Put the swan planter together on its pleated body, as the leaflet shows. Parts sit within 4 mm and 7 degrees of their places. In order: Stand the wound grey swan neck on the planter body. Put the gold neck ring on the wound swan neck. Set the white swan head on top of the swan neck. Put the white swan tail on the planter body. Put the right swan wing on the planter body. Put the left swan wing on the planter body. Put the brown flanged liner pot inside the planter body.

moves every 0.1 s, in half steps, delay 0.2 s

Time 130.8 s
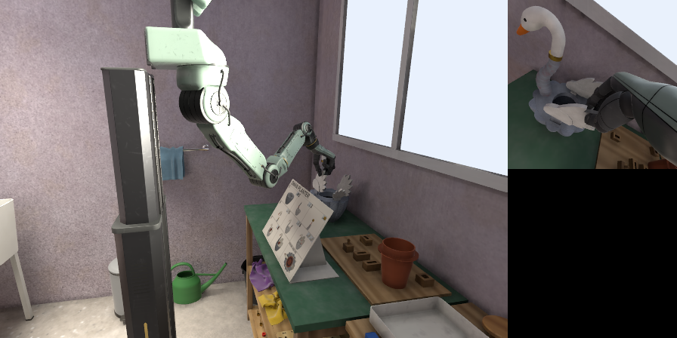C514 R582588600501600510599497517003t520545648i531567650m508567649r487551568e505570524

R501508498
R501508498
R500508500
R499508502
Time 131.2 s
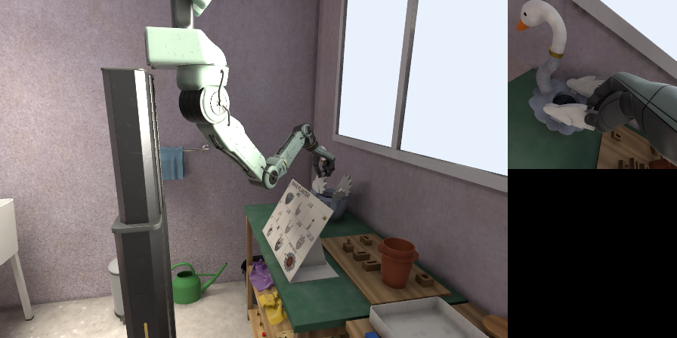C514 R582590600501600509599497517003t520545648i531567650m508568649r486552568e505570523

R497508501501500498500
R497508501499500497500
R499508502498500499500
R499508502498500499500
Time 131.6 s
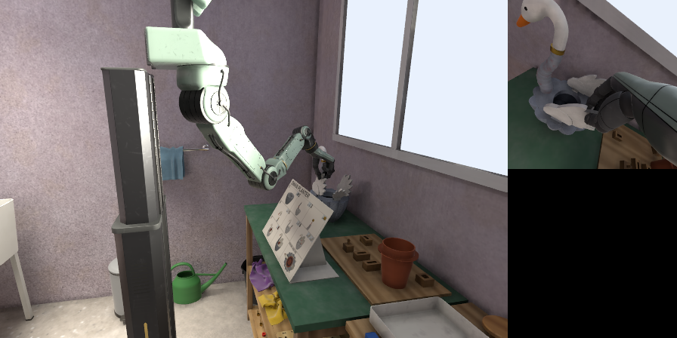C514 R582592600502600509598496517003t520545648i531567650m508568649r486552568e504571523

R499508502
R498508504498500499500
R498508504
R499504502498500499500
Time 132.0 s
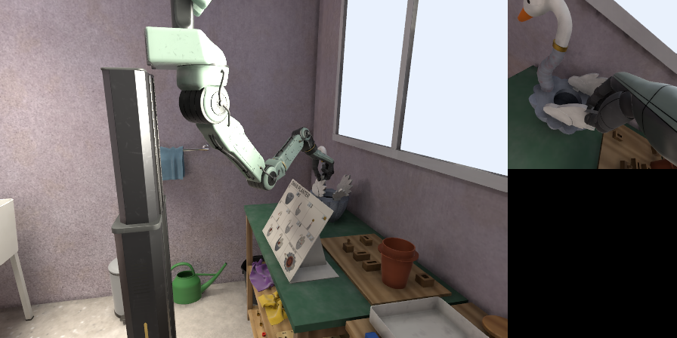C514 R582595601503600507598496517003t520545648i531567650m508568649r486552568e503571523

hold
R498500499
hold
hold
Rt502515495i498491497m500494497
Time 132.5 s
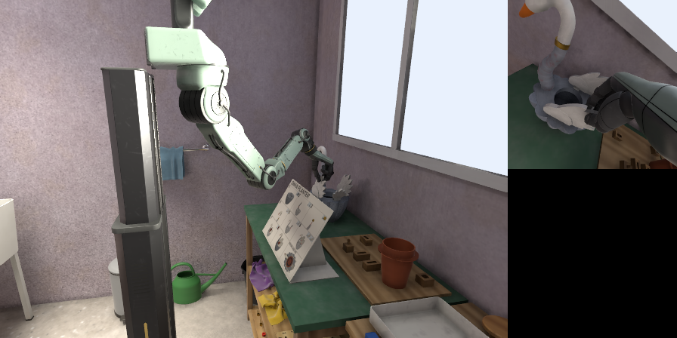C514 R582596601503600506598496517003t520545648i531567650m508568649r486552568e503571524

R500498500t500501500i500499500m500499500
Rt500499500i500501500m500501500
R500494500
R500472500t500500499i500501499m500501499
R501450498m500501500
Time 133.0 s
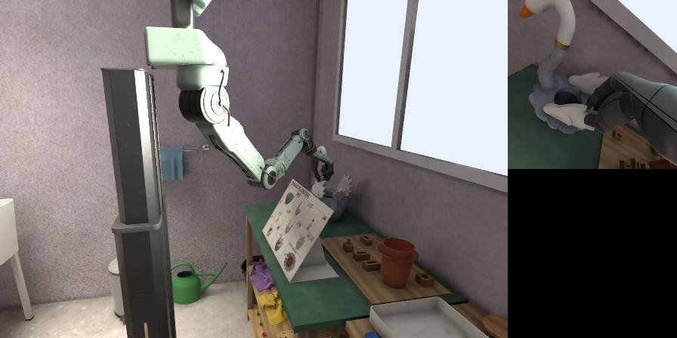C514 R582595601503600506598496517007t520543649i532569650m508569649r486552568e503571524

R502434486500498494500t500496500i500504500m500504500
R504432469499494487500t500497500m500503500r500499503
R512448438499490480500t500495500i499506500m500506500r500499506
R520470409499486476500t500493501i499507500m500508501r501499506
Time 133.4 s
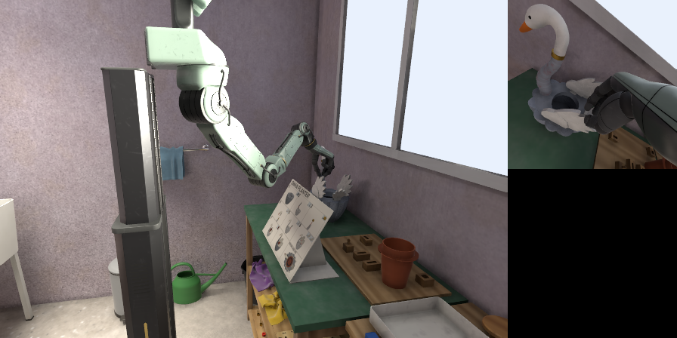C514 R582586600505600507598494518009t520542648i532570650m508571649r486552568e504569525

R525488396501484477500t500490501i500510500m500510501r501499506
R527500392500484478500t500489500i500511500m500511500r500499505
R528508390499484480500t500489500i500511500m500511500r500498505
R527510392501484483500t500489500i500510500m500511500r500499503
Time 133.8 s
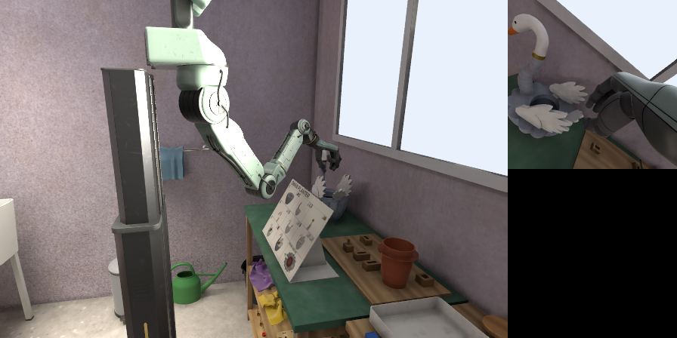C514 R587577580523597509593475529030t520532649i531581650m508582650r487550576e501582508

R527514392502484486500t500488500i500510500m500511500
R527518392501484487500t500488500i500511500m500510500
R529520393499484491500t500489500i500511500m500510500
R530520396499484493500t500489500i500511500m500511500
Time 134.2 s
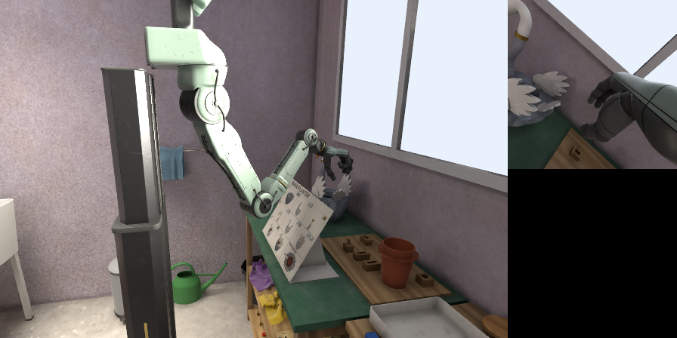C514 R594580556534593513584464540059t519518649i531595650m508596650r487548579e496591490

R530520396498484495500t500489500i500510500m500511500
R527524397496484498500t500489500i500510500m500511500
R529524397496484500500t500489500i500510500m500510500
R529526397495484502500t500489500i500510500m500510500
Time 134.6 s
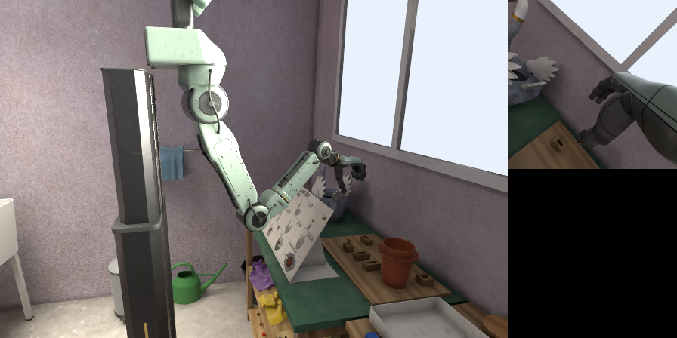C514 R600584533537592517576460551087t519503649i531609650m508610650r487548580e495595477

R529528397493484506500t500490499i500510499m500510500
R531530398492484508500t500493499i500507499m500507500
R530532400490484509500
R530532400487484512500
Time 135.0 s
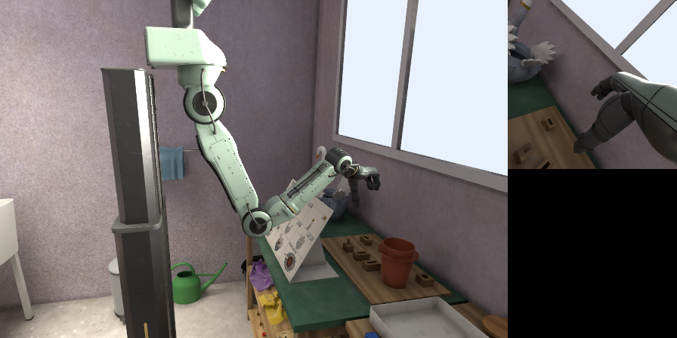C514 R606590511532593517570464562115t519489648i531623650m508624650r487548580e499594468

R531534403484484513500
R531538404481484514500
R528544410481484516500
R525546417479484515500
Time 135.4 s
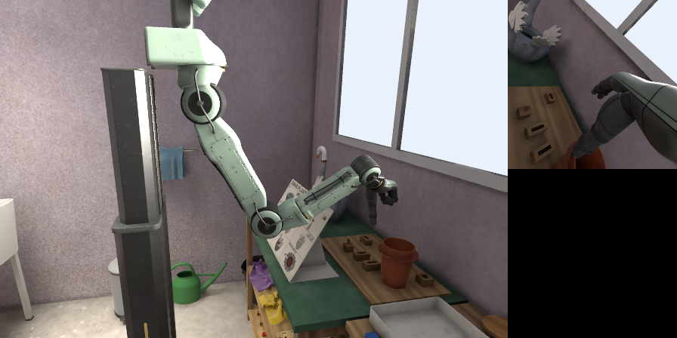C514 R613598488523597511563477574115t519487647i531625649m508625650r487548580e510588460

R520542437482488512500
R512534460486492507500
R504520480491496505500
R500506494
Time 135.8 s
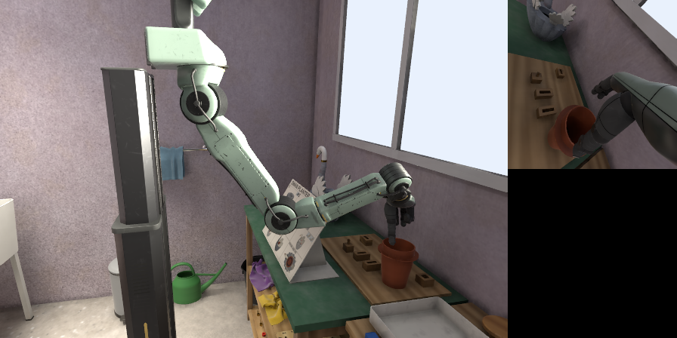C514 R617607473513599501557492582115t519487647i531625649m508625650r487548580e518583456

R500502500498500499500
hold
hold
hold
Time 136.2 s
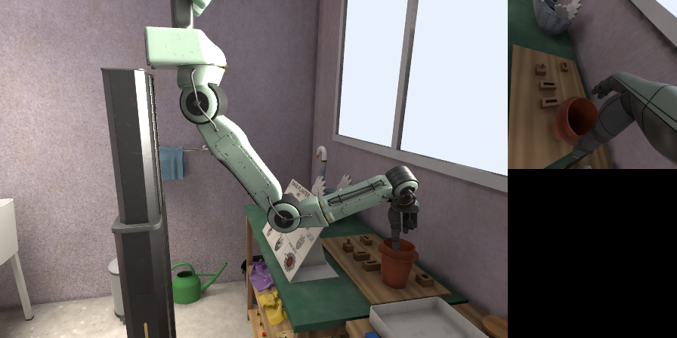C514 R618610470510599498555496583115t519487647i531625649m508625650r487548580e519582455

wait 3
R500502500t500503501i500499500m500497499
R504516502i500497501m500496500
R507532505t500503501i500497501
R503536503
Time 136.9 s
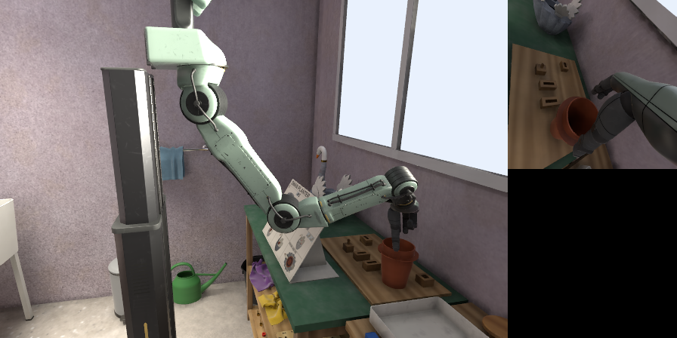C514 R618610470511599497555496583115t519488648i531624649m508623650r487548580e519582456

R501530503t500503500i500498500m500498500
R500516500t500506500i500495500m500495500
Rt500506500
R500502500t500505500i500496500m500495500
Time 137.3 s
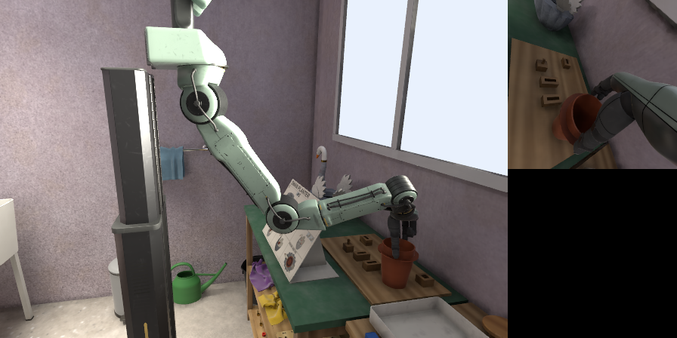C514 R619617471510599497555496583109t519492649i531620650m508620650r487548580e518583456

R500502500t500505500i500496500m500495500
R500502500t500506500i500496500m500495500
R500502500t500501500i500496500m500495500
Rt500505501i500499500m500498500
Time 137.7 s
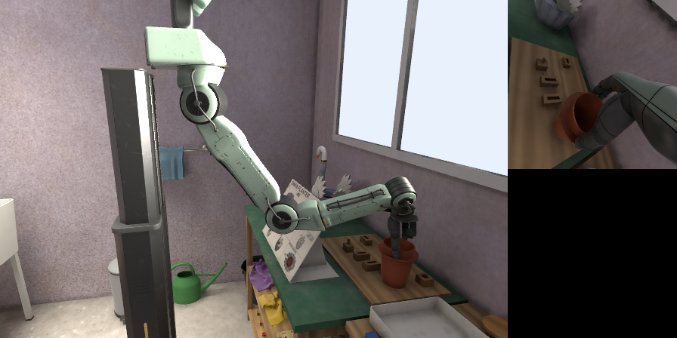C514 R619618471511599497555496583095t520499648i531614650m508614650r487548580e518583456

Rt500513501i500496501m500496500r500500497
Rt501521501i499493501m500493500r500500496
Rt501520501i499492501m500492500
R500498500t501520501i499490501m500490500r500500497
R500480500r500500497
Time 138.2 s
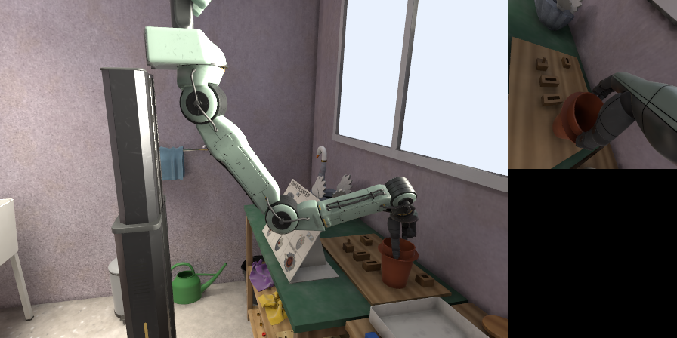C514 R619618471511599497555496583093t520501649i531614650m508613650r487549576e518583456

R499458502r500500497
R498444514r500501497
R494440530498502499500r500501497
R491438555499502497500
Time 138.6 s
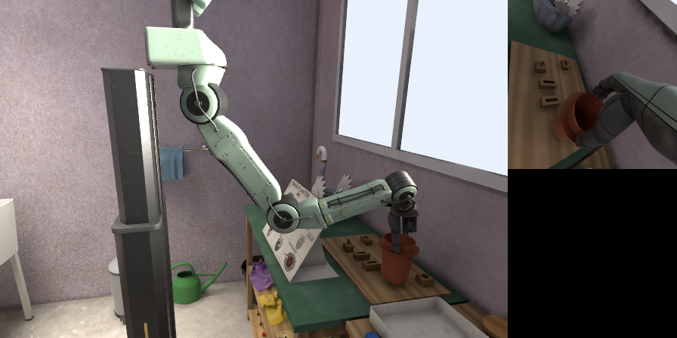C514 R619610472511599497555496583093t520501649i531614650m508613650r487549572e519582456

R489436575t500519500r500501497
R487438585501502498500
R488440588499502497500
R487442590r500501499
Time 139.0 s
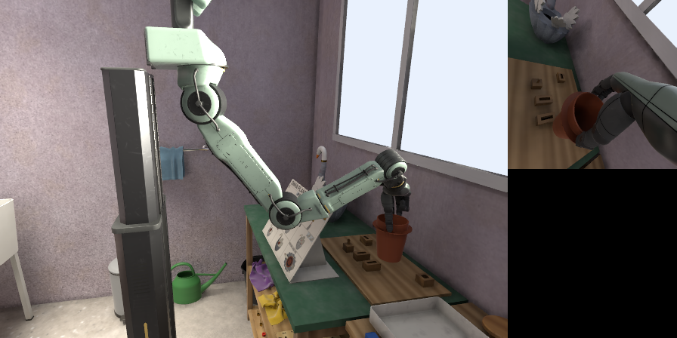C514 R617598484513599497556496583093t520501649i531614650m508613650r487550569e520582461

R489442591501502498500
R487446590501502498500
R486448592
R485450593501500498500
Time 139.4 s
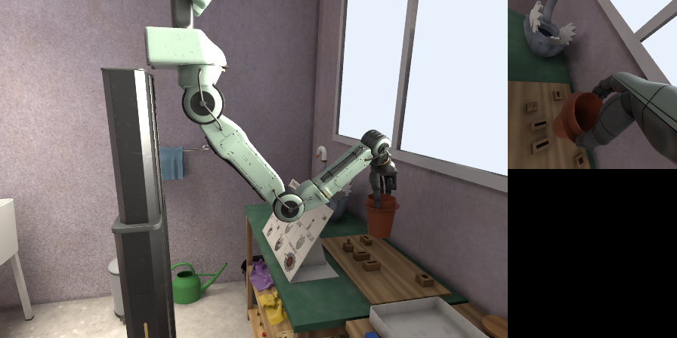C514 R614585504514599496558495581093t520501649i531614650m508613650r486551568e522580470

R487452594
R486452596
R486454596
R485458595
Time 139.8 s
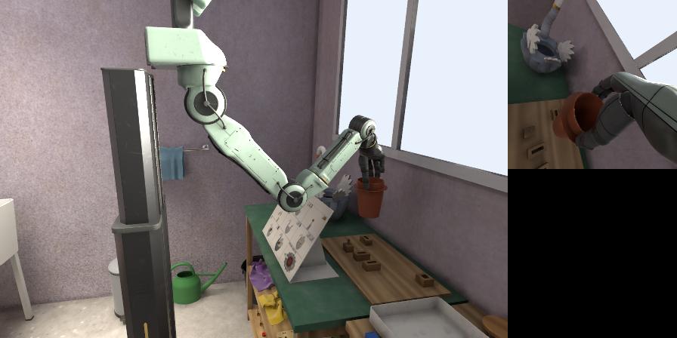C514 R610573528515599496558495581093t520501649i531614650m508613650r487551568e526574484

R486460598501500498500
R486464598
R485466600
R485468600
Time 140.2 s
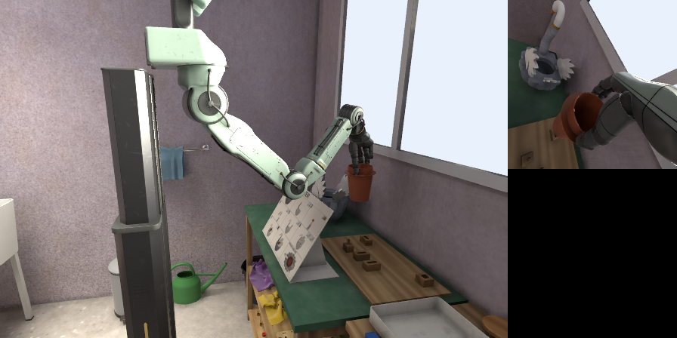C514 R607565549515599495558495581093t519501649i531614650m508613650r487551568e528568497

R486472602
R486478602502498501500
R486484602
R485492604
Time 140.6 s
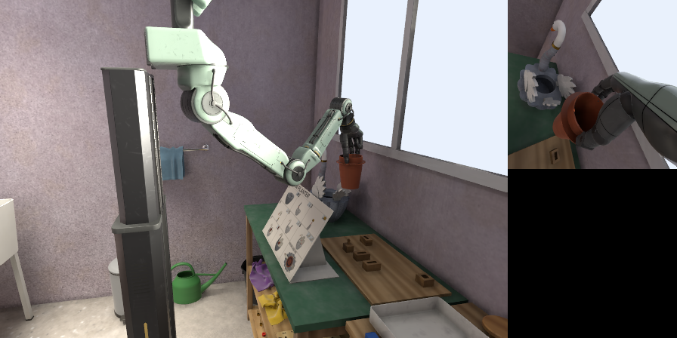C514 R604559572515599496558495582093t519501649i531614650m508613650r487551568e528559511

R485500604502500501500
R486512602502498501500
R488526599
R488544592502498501500
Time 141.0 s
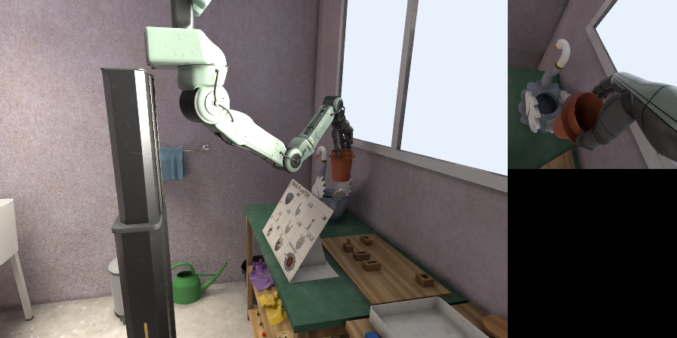C514 R601559595513599496557496582093t519501649i531614650m508613650r487551568e526551523

R490560582504498502500
R492576566504498502500
R495582550
R497568529503498499500
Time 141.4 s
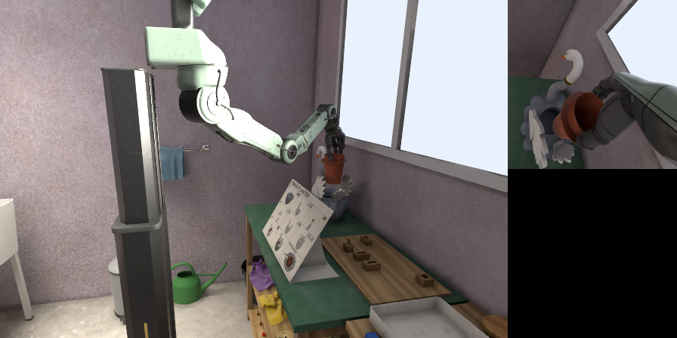C514 R599569612511599496556497583093t519501649i531614650m508613650r487551568e524546529

R499546513
R500528504502498501500
R499516502
R500506500
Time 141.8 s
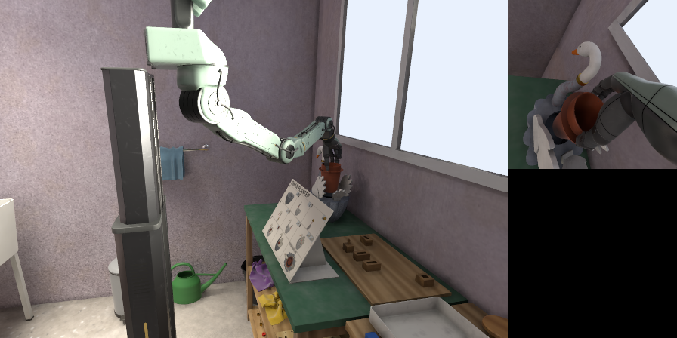C514 R598583618511599497555497583093t520501649i531614650m508613650r487551568e522546531

R500504500
hold
hold
hold
